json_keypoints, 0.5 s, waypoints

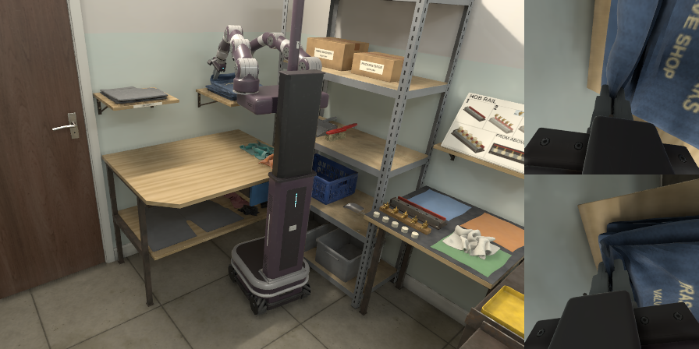R 735 -105 1240, 48 8 -88, -86 -15 -48, 9. L 702 91 1241, 48 7 -87, -86 -15 -49, 8. Base. Camera -1618 1051 1744, 78 -46 -43, -48 -87 6
{"right": {"points": [677.7, -114.5, 1344.6, 747.2, -102.6, 1246.5, 722.3, -106.9, 1232.6]}, "left": {"points": [644.8, 82.1, 1345.7, 690.5, 88.7, 1234.1, 714.3, 92.8, 1247.5]}, "base": [0.0, 0.0, 0.000]}

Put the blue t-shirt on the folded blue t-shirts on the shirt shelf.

{"right": {"points": [695.3, -115.6, 1329.2, 764.2, -103.9, 1230.9, 742.6, -107.6, 1218.5]}, "left": {"points": [661.1, 79.7, 1331.5, 709.2, 87.6, 1221.1, 730.6, 91.3, 1233.5]}, "base": [0.4, -0.7, -0.001]}
